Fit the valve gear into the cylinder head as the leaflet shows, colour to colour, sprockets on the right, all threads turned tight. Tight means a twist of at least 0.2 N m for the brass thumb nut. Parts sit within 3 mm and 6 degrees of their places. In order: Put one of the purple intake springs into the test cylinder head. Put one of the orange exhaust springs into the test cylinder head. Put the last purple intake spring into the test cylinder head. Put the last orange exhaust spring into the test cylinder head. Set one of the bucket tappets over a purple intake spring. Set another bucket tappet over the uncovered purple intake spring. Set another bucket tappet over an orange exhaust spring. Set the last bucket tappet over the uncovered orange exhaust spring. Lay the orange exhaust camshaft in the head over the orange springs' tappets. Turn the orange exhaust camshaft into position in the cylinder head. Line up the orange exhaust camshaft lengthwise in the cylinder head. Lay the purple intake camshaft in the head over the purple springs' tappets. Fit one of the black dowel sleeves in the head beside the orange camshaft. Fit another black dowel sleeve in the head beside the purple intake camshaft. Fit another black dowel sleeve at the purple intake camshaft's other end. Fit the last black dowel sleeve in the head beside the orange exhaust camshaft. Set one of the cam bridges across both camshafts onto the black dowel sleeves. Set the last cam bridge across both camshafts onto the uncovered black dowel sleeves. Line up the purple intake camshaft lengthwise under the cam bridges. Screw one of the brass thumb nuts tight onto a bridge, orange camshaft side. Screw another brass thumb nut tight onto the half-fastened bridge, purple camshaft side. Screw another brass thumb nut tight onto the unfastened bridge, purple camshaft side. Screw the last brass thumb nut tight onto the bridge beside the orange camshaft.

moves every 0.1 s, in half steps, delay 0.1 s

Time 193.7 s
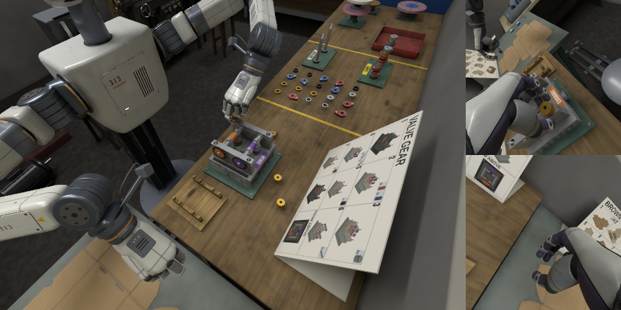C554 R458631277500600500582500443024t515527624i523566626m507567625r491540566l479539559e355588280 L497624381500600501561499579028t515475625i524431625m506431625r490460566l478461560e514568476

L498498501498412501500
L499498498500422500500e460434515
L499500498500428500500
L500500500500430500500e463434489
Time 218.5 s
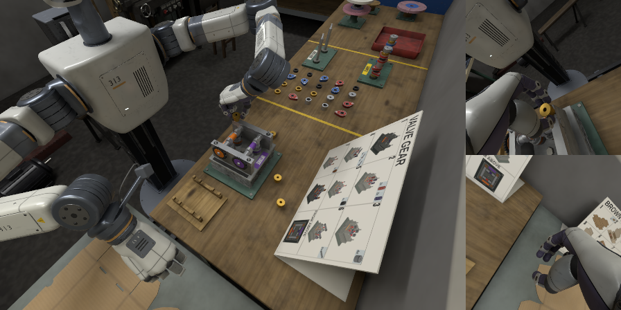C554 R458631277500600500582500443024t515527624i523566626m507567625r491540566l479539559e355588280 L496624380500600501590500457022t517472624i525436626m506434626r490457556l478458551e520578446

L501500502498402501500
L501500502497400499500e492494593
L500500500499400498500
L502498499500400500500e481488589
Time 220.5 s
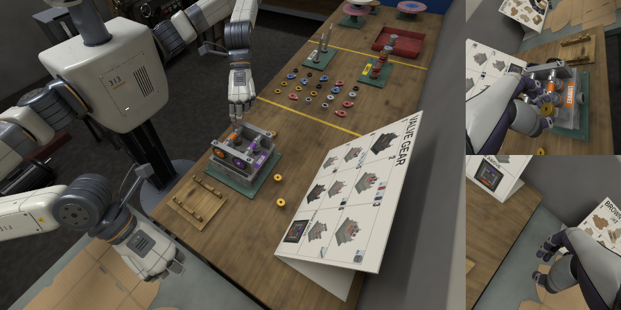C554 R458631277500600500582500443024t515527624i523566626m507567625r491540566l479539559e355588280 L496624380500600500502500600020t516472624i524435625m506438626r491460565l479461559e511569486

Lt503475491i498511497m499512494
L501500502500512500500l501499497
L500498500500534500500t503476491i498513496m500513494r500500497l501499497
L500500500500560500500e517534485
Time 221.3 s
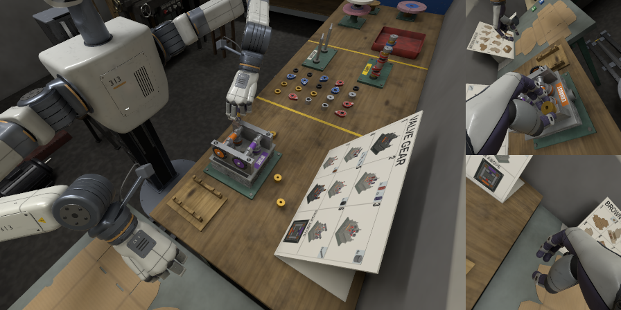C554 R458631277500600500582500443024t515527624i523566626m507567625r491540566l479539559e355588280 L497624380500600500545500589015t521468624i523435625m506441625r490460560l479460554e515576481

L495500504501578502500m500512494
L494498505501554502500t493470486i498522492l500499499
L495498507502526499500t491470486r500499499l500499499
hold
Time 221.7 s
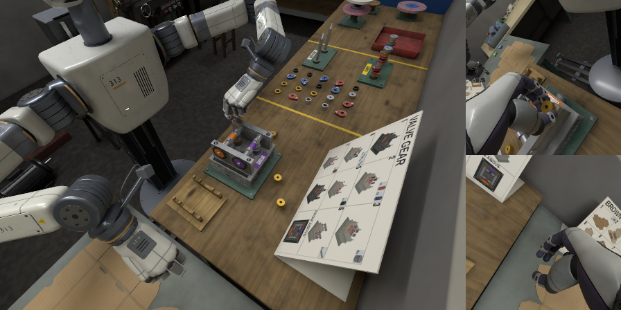C554 R458631276499600500582500443024t515527624i523566626m507567625r491540566l479539559e355588280 L497624380499600499588501547012t525466623i523434626m505444624r490459557l479459552e519580469

Lt488470486m501509496r500499499
hold
Lt494477490i498517494m500507496r500499500
Lt496492498i499506499m500502499
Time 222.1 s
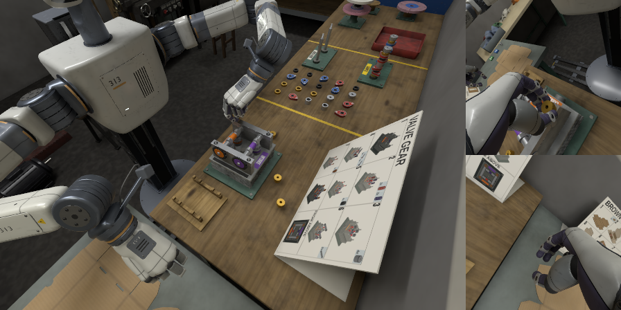C554 R458631276500600500582500443024t515527624i523566626m507567625r491540566l479539559e355588280 L497624380500600500589500545012t526466623i523434626m505444624r490458556l478458551e520580469

Lt500501500i500499500m500499500r500501500
Lt500503500i500497500m500497500r500501500
Lt499504500i500496500m500495500
hold
hold
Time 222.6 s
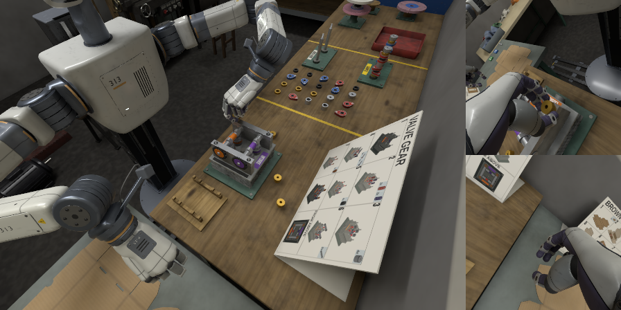C554 R458631277500600500582500443024t515527624i523566626m507567625r491540566l479539559e355588280 L497624380500600500590500545019t526470623i523430626m504441624r490459556l478458551e520580468

Lt500501500i500502500
L499500503500496500500
L501500502500478500500m501501499e494492521
L499500503502454499500
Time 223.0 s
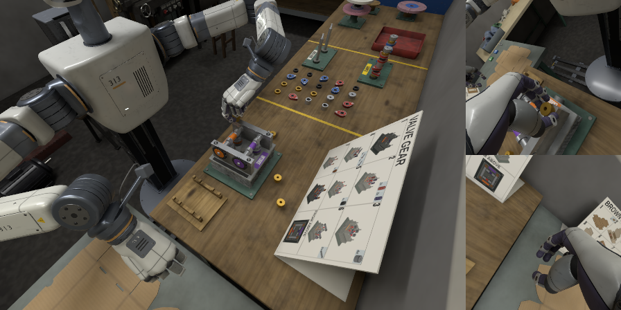C554 R458631277500600500582500443024t515527624i523566626m507567625r491540566l479539559e355588280 L496624380499600500589501546022t525471623i523431626m505438625r490459556l478458551e520580469

L499500503502428499500
L501500502500412500500m500503499e476482565
L503500501500406500500
L501498502499408498500
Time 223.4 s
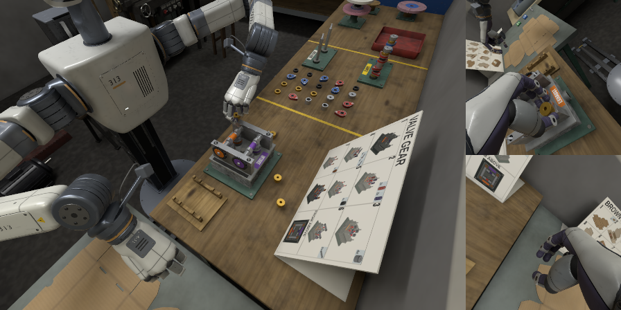C554 R458631277500600500582500443024t515527624i523566626m507567625r491540566l479539559e355588280 L496624380500600501555500584022t525471623i523431626m505437625r490459556l478458551e516577479

L500498500497418499500m500504499
L500498500497432499500
L500500500498460501500m499503499e490480507
L500500500500484500500m499503498
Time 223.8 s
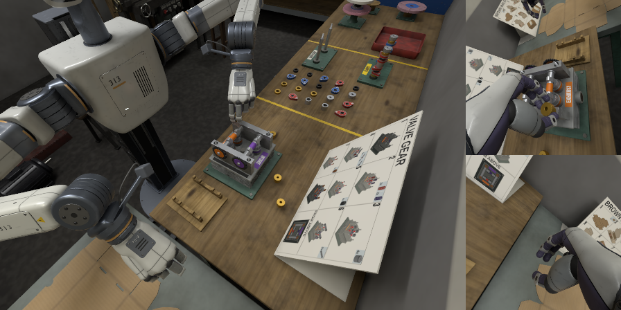C554 R458631277500600500582500443024t515527624i523566626m507567625r491540566l479539559e355588280 L496624380500600500505500600021t525471623i523431626m505438624r490459556l478458551e512573486

hold
Lt490499501i500507499m502499500r500501509l501502509
Lm502496502r500501510
Lt492501501i500506500
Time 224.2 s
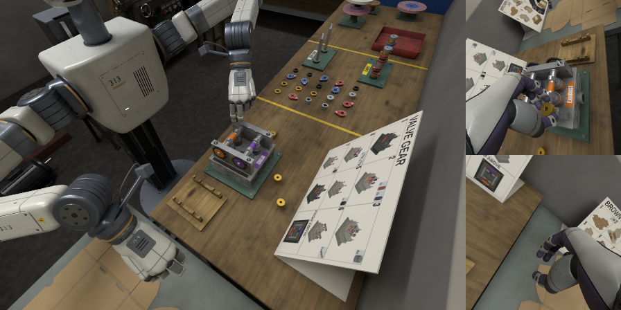C554 R458631277500600500582500443024t515527624i523566626m507567625r491540566l479539559e355588280 L497624380500600500502500600020t520471624i523435626m505439624r491460561l479460556e512571486

Lt498496499i500502499m501501500l500500502
Lt502482494i499509497m500508497r500500498l500500498
Lt504477492i498511496m500510496
L500500500500502500500t504477492i498511496r500500497l501500497
L500500500500522500500t504477492i498513496m499509496r500500497l501500497
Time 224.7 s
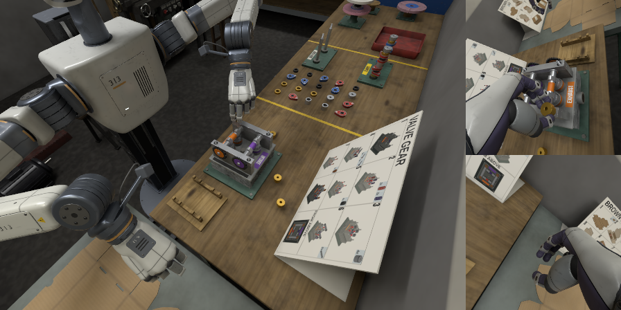C554 R458631277500600500582500443024t515527624i523566626m507567625r491540566l479539559e355588280 L497624381500600500502500600017t517470624i524436625m506438624r490460564l479461558e512571486

L500500500500548500500
L500500500500574500500r500500497l500500498e521540479
L498500501500592500500r500500497l500500498
L496500502500590500500t500477491i498516495l500500498
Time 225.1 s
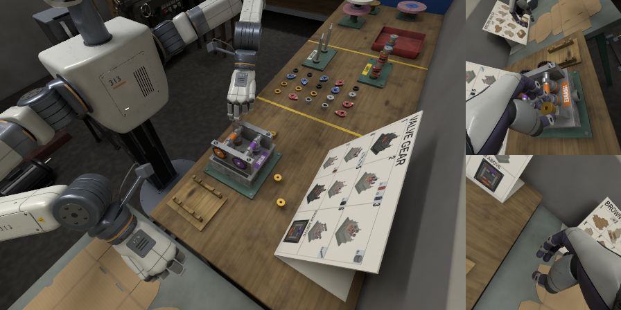C554 R458631277500600500582500443024t515527624i523566626m507567625r491540566l479539559e355588280 L497624380500600500531500595016t521468624i523435626m505440624r491460561l479461555e514575484

L495498503500576500500t498475489i498519493m500508496r499499497l500499498
L493498504500550500500t495473488i498521492m501508496l500499498
Lt493472487i497523491m501508496
Lt491473487m501506496r500499499l500499499
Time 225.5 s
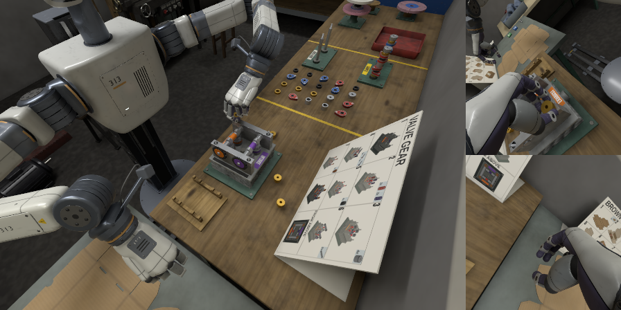C554 R458631276499600500582501443024t515527624i523566626m507567625r491540566l479539559e355588280 L497625380500600499574501567011t528465622i524434626m505444623r490459558l479460552e518580475

Ll500499499
Lt489473488r500498499
Lt493484494i499514496m501504498r500499500
Lt499497499i500503499m500501499r500501500
Lt500502500i500498500m500498500l500501501
Lt500504500i499497500m500496500
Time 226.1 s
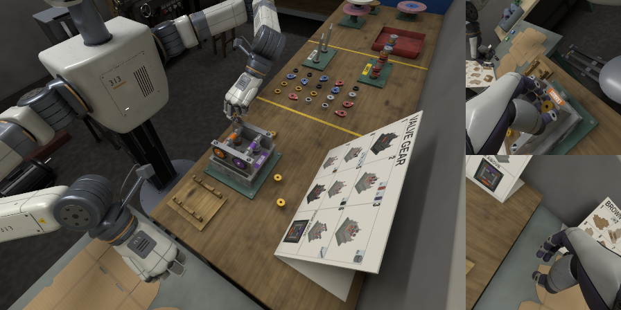C554 R458631277499600500582500443024t515527624i523566626m507567625r491540566l479539559e355587280 L497625380500600499575501566012t529466622i523433626m505444623r490459557l478458551e518580475

Lt497507501i500494500m500490501r500500502
Lt492509502m501487502r500500504l500500503
L497500504502500499500t490507502i501499500m501488502r500501503l501501503
Lt491504501i501502499m502494501r500501506l501502504
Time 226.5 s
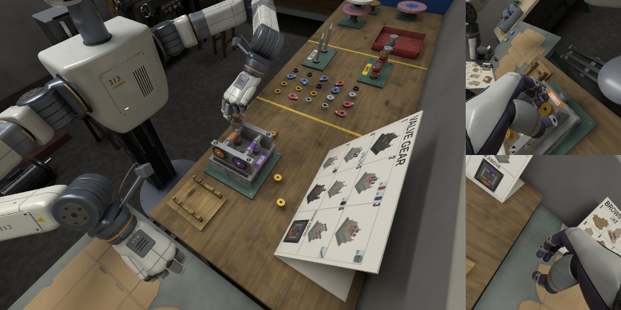C554 R458631277500600500582500443024t515527624i523566626m507567625r491540566l479539559e355587280 L496624381500600500576500566029t524474624i523427626m505433624r490459559l478459554e518580475

L504492500t494501500m501499500l501502503
L510470502500494500500t496500500r500499503l501501503
L529458508500488500500t498502500i500498500m500499500r500500502
L564472518500480500500m500499500r500500502e490490525
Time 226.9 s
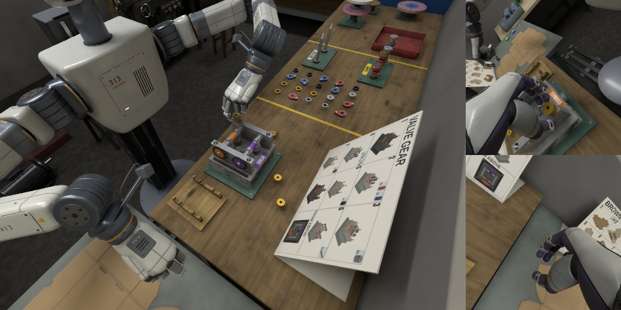C554 R458631277500600500582500443024t515527624i523566626m507567625r491540566l479539559e355588280 L498620381500600500574500567031t516476624i524430625m506429625r490460564l479462558e518579475

L593500526500474500500t499502500l500500501
L602528531500470500500
L591554527500470500500
L570578519500470500500l500499501
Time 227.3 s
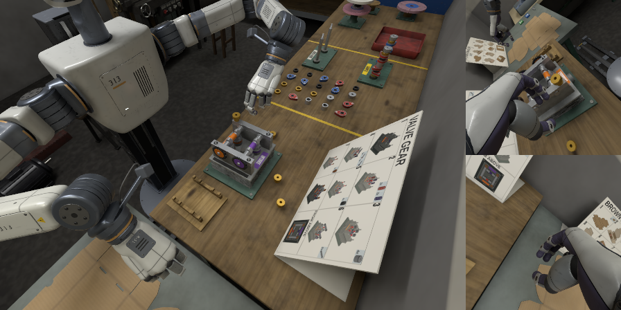C554 R458631277500600500582500443024t515527624i523566626m507567625r491540566l479539559e355588280 L516622386499600500560500580035t515478624i524428625m506428625r490460566l479462559e516580481

L554596514502472499500e495528522
L544602512501474497500
L537596511499476498500
L522580509500484500500
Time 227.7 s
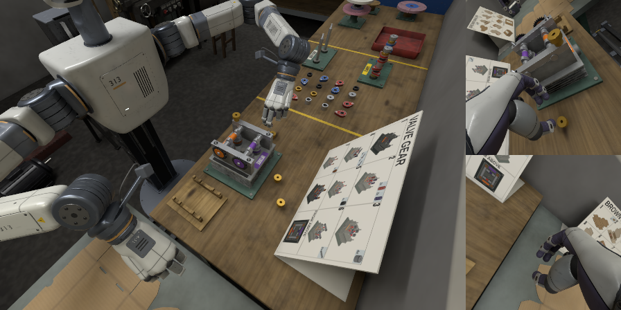C554 R458631277500600500582500443024t515527624i523566626m507567625r491540566l479539559e355588280 L527641389500600500543500590035t515478624i524428625m506428625r490460566l479461560e515587486

L512558505500492500500
L504528500
hold
hold
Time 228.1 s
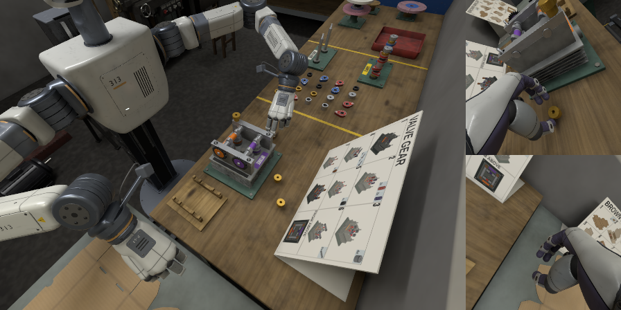C554 R458631277500600500582500443024t515527624i523566626m507567625r491540566l479539559e355588280 L529651390499600500538500592035t515478624i524428625m506428625r490460566l479461560e515591487

hold
L498518501
L498534501
L498542501e503508496
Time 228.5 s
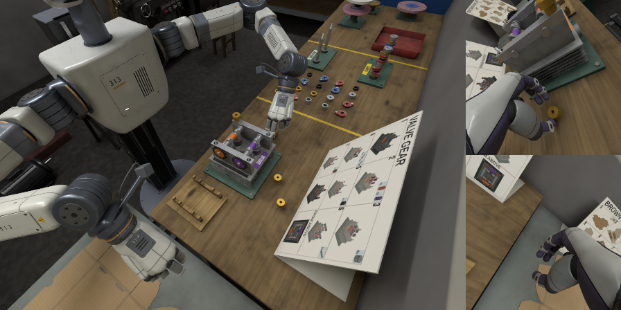C554 R458631277500600500582500443024t515527624i523566626m507567625r491540566l479539559e355588280 L529652390500600500538500592035t515478624i524428625m506428625r490460566l479461560e516592487

L500534500e501502497
Re498494501 L500522500
L500508500
hold
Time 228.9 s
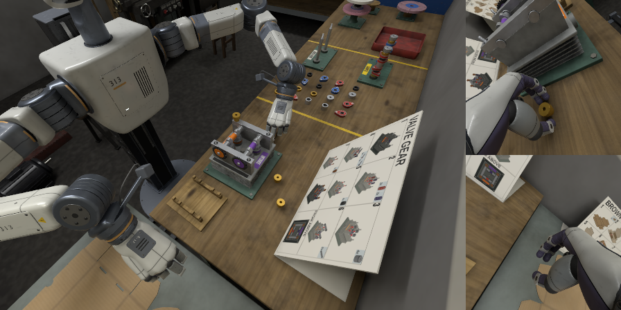C554 R458631277499600500582501443024t515527624i523566626m507567625r491540566l479539559e355588280 L529659390499600500538500592035t515478624i524428625m506428625r490460566l479461560e516593486

Lt500495500i500504500m500504500
hold
Li500504500m500504500
Lt500496500i500504500m500504500
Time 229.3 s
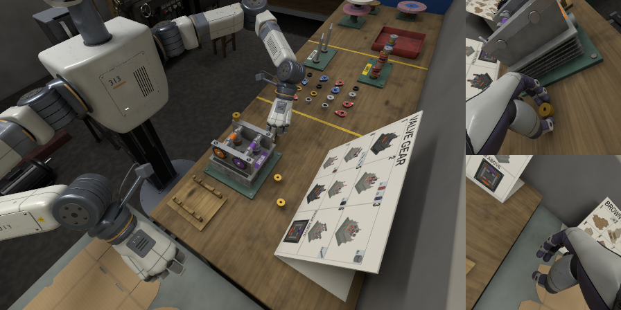C554 R458631277500600500582500443024t515527624i523566626m507567625r491540566l479539559e355587280 L529659390499600500538500592027t515474624i524431625m506432625r490460566l479461560e516592486

Lt500496500i500504500m500504500
Lt500496500i500504500m500504500
Lt500499500i500504500m500504500
Lt500501500i500504500m500499500
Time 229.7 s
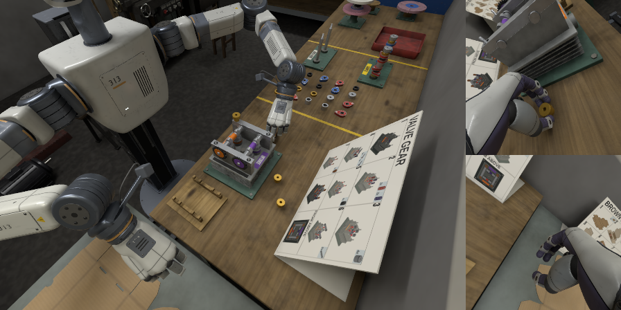C554 R458631277500600500582500443024t515527624i523566626m507567625r491540566l479539559e355587280 L529659390499600500538500592020t515471625i524436625m506435625r490460566l479461560e516592486

Lt500498500i499500500m500501500
Lt500492498i499501499m500502499r500499499l500500499
Lt501489497i499502499m500504498r500500497l500500497
Lt501493498m500503499
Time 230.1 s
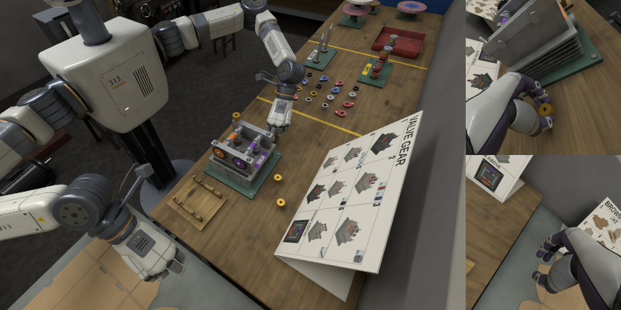C554 R458631277500600500582500443024t515527624i523566626m507567625r491540566l479539559e355587280 L529659390499600500538500592019t515470624i523436625m506436625r490460565l479461559e516592486

L500496500500498500500t500493498m500504498r500500497l501500497
L498474496500492500500i500504499r500500497l501499498
L498450492500486500500r500500497l501499498
L495424485499476498500m500504499r500500497l500500498
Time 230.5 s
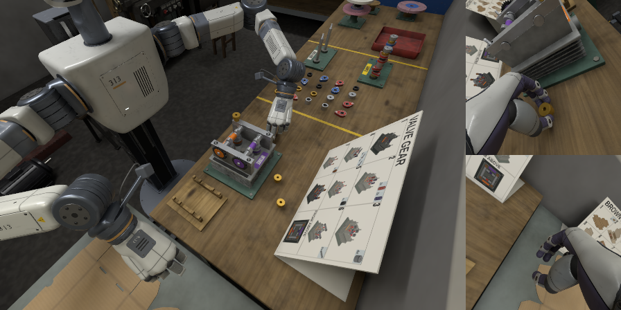C554 R458631277500600500582500443024t515527624i523566626m507567625r491540566l479539559e355587280 L529656389499600500535500594018t515470624i524436625m506436625r491460561l479460556e516592486

L493412481500468500500t501492498r500500497l500500498
L492406479500464500500t501491498i499504499m500505499l500500498
L491406478500462500500t501490498m500506498r499499498l500499498
L493408477500462500500i499505499l500499498
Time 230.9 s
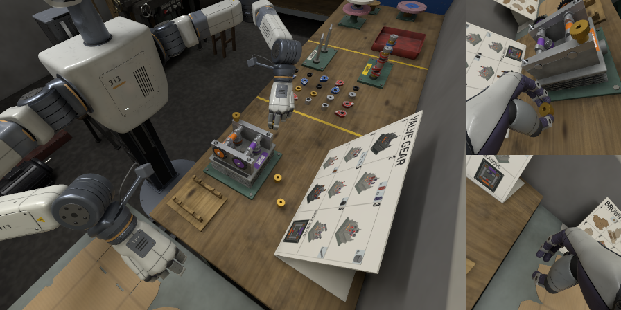C554 R458631277500600500582500443024t515527624i523566626m507567625r491540566l479539559e355587280 L527638386500600500513500599018t515470624i524437625m506436625r491460558l479460553e514586488

L492410475500462500500t501489497r500499499e496456491
L489422468500462500500r500499499l500499499e498452479
L484438454500462500500e502448463
L478468433501462502500e509450440
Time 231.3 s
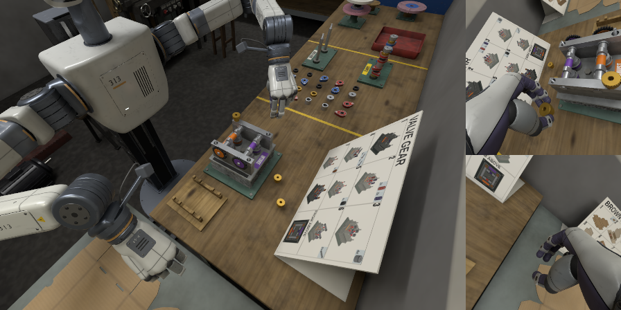C554 R458631277500600500582500443024t515527624i523566626m507567625r491540566l479539559e355587280 L525621380500600500486500599018t515469624i524437625m507436625r490459557l478458551e514577486

L475490421500464500500r500499499e511452421
L479508430500472500500e510466429
L485514452500480500500e506478448
L493510477
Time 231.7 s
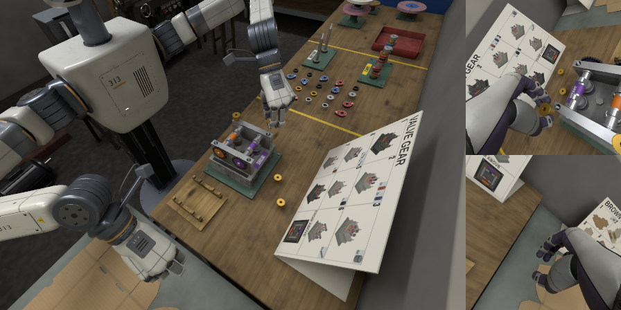C554 R458631277500600500582500443024t515527624i523566626m507567625r491540566l479539559e355587280 L521619366500600500465500593018t515469624i524437625m507436625r490458556l478458551e515568473

L497504495
hold
hold
hold
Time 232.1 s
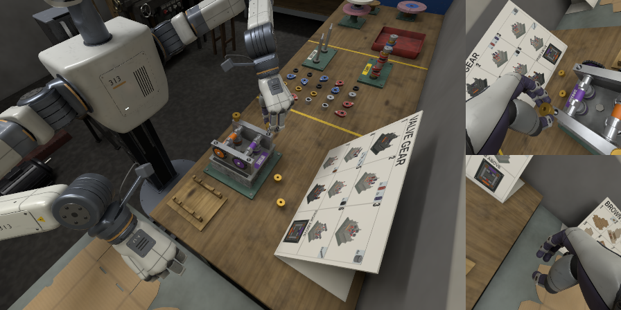C554 R458631277500600500582500443024t515527624i523566626m507567625r491540566l479539559e355587280 L520620364500600500462500592018t515469624i524437625m507436625r490458556l478458551e516567469

L497502499
L497506499
L497514499
L498520501
L500516500
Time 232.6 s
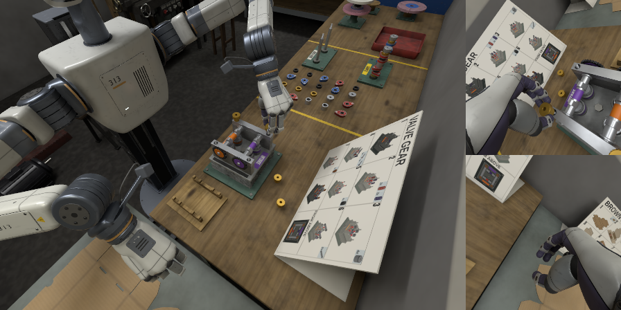C554 R458631277500600500582500443024t515527624i523566626m507567625r491540566l479539559e355587280 L520622364500600500462500592018t515469624i524437625m507436625r490458556l478458551e516567469

hold
hold
L500502500500498500500
hold
hold
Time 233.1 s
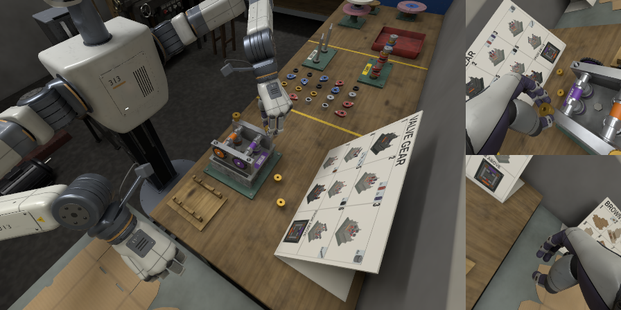C554 R458631277500600500582500443024t515527624i523566626m507567625r491540566l479539559e355587280 L520624364500600500462500592018t515469624i524437625m507436625r490458556l478458551e516568469

hold
L500502500500522500500
L500502500500546500500
L500502500500568500500
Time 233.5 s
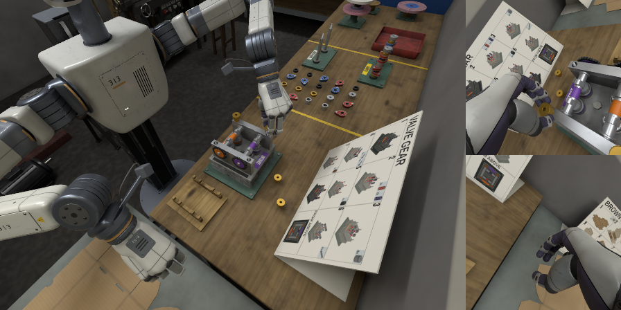C554 R458631277500600500582500443024t515527624i523566626m507567625r491540566l479539559e355587280 L520624364500600500471500596018t515469624i524437625m506436625r490458556l478458551e516569469

L500502500500578500500e517556494
L500502500500586500500
L500502500501592502500
L499502498501594502500
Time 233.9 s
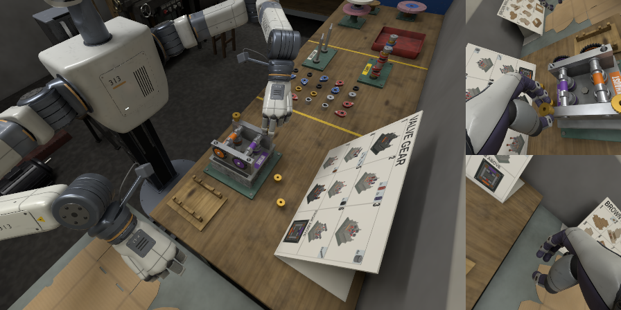C554 R458631277500600500582500443024t515527624i523566626m507567625r491540566l479539559e355587280 L520624364500600500525500597018t515469624i524437625m506436625r490458556l478458551e519579468

L499502498501596502500t501491498r500499500e511524428
L499502498500584500500t500496499i500502499m500502499
L497502499500566500500t500501500i500499500m500499500r500501500
L497502499500520500500t500502500i500497500m500496500r500501500
